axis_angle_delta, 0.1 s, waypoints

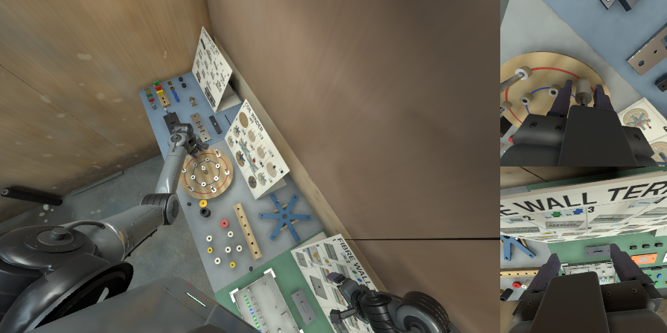R 221 -325 227, 0 0 -100, -50 -87 0, 94. L 456 492 83, 0 0 -100, 100 -6 0, 42. Base. Head 29 68. Camera 210 28 969, 33 18 -93, 48 -88 0

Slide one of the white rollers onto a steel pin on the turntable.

right position: 0.0 0.0 0.0; rotation: 0.53 0.50 0.69 0.4
left position: 0.0 0.0 0.3; rotation: -0.05 -0.06 -1.00 0.4; gripper: 4.4
base: 0.1 0.0 0.0
head: -0.1 0.0
